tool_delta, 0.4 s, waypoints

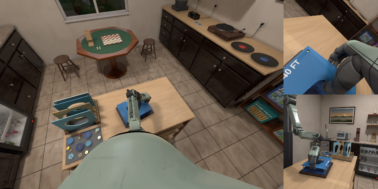R 21 894 570, 2 100 -1, 84 -1 54, 55, tips 18 18 149, 31 92 150, 8 92 150, -14 52 68. Base. Camera 972, 0 81 59, 100 0 0

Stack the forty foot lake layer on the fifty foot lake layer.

R500500503501500500485t504541489i498478495m499480495r500500500 B500500500
